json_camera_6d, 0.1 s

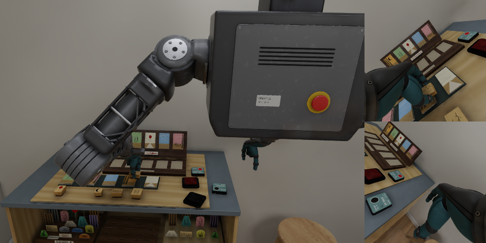R 296 179 1123, -3 95 31, -30 -31 90, 53, tips 15 0 124, 15 93 125, 6 44 74, -10 40 66. L -206 225 1114, -2 94 33, -12 32 -94, 22, tips 17 -27 124, 22 -63 126, 5 -63 125, -10 -43 56. Base. Camera 652, 2 -95 -33
{"right": {"position": [0.296, 0.179, 1.123], "rotation": [-0.954, 0.071, -0.292, -0.300, -0.308, 0.903], "gripper": 0.053, "thumb": [0.015, 0.000, 0.124], "index": [0.015, 0.093, 0.125], "middle": [0.006, 0.044, 0.074], "ring": [-0.010, 0.040, 0.066]}, "left": {"position": [-0.206, 0.225, 1.114], "rotation": [0.992, 0.063, -0.108, -0.123, 0.323, -0.938], "gripper": 0.022, "thumb": [0.017, -0.027, 0.124], "index": [0.022, -0.063, 0.126], "middle": [0.005, -0.063, 0.125], "ring": [-0.010, -0.043, 0.056]}, "base": [0.000, 0.000, 0.000]}

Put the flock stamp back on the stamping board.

{"right": {"position": [0.296, 0.179, 1.123], "rotation": [-0.954, 0.072, -0.292, -0.300, -0.308, 0.903], "gripper": 0.053, "thumb": [0.015, 0.000, 0.124], "index": [0.015, 0.093, 0.125], "middle": [0.006, 0.044, 0.074], "ring": [-0.010, 0.041, 0.066]}, "left": {"position": [-0.256, 0.219, 1.133], "rotation": [0.997, 0.047, -0.059, -0.071, 0.326, -0.943], "gripper": 0.007, "thumb": [0.020, -0.063, 0.108], "index": [0.020, -0.043, 0.117], "middle": [0.005, -0.048, 0.117], "ring": [-0.010, -0.043, 0.056]}, "base": [0.000, 0.000, 0.000]}
